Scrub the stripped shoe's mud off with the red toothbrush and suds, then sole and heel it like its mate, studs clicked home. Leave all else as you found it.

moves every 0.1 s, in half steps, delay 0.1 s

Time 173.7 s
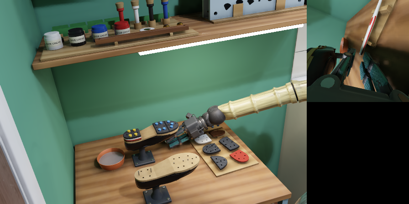C528 R507687512410541487540591506024e668624486

R547478503502500498500
R551476500503498491500
R549476490503496481500
R546476481505496471500
R546476470509496466500
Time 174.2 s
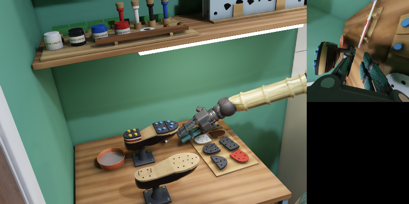C528 R520681511416552487551585509024e673606478

R547478466509496464539
R549482466508494462500
R547484464508494462500
R544486459508494462500
R544490457508494462500
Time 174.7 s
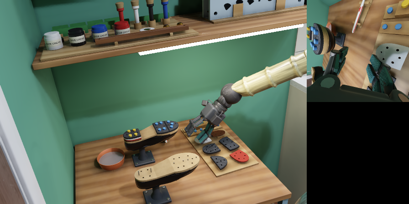C528 R532676502435575488573566517063e666580463

R541496455508496462500
R539500451508496462500
R537504450508494462500e431434422
R534508448508494462500
R532512448509496464500
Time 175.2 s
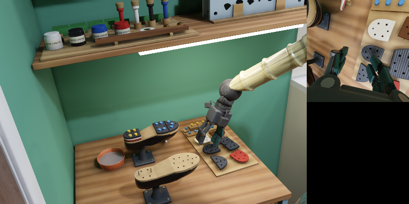C528 R544676489463593493589537525063e650557441

R528514447509496464500
R526514447507494465500
R525512452507494467500
R522508462506496473500
R516502475503498481500
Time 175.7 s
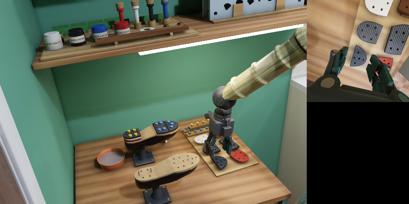C528 R552680475495600499595505530063e627545418

R510500488500500490500
hold
hold
hold
hold
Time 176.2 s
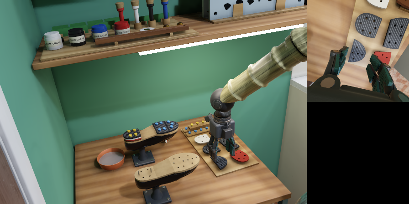C528 R553680474500600500595500530063e624545415

Re505500505
Re524506525
Re545512543
Re555518554
Re557522556
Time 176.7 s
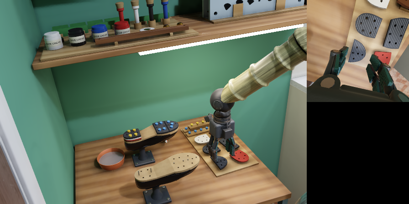C528 R553680474500600500595500531063e629546420

Re556526558
Re556530558
Re554534558
Re552538561
Re552542561
